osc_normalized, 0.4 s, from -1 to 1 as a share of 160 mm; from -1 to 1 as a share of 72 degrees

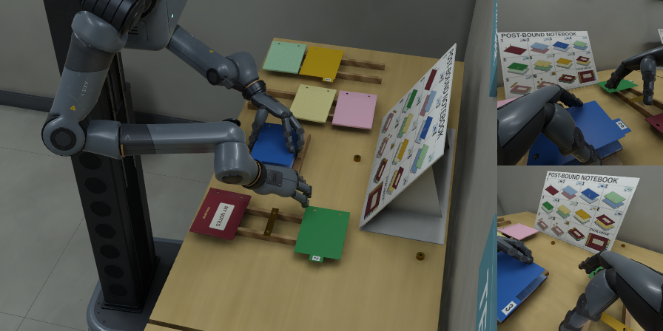R 383 -185 64, -9 47 -88, 99 9 -5, 96, tips 17 -12 122, 29 104 124, 6 106 125, -18 106 121. L 345 -25 54, 6 -58 -81, -98 11 -15, 96, tips 18 13 122, 28 -96 127, 6 -106 125, -18 -104 121. Base. Camera 552 -1443 1288, -14 73 -67, 98 17 -2

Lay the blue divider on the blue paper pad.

[0.000, 0.000, 0.000, 0.000, 0.000, 0.000, -1.00, 0.000, 0.000, 0.000, 0.000, 0.000, 0.000, 0.000, 0.000, 0.000, 0.000, 0.000, 0.000, 0.000, -0.001, -0.016, 0.000, 0.000, 0.000, -0.71, 0.000, 0.000, 0.000, -0.007, 0.010, 0.001, 0.000, 0.000, 0.000, -0.006, -0.005, 0.000, 0.000, 0.000, 0.000]
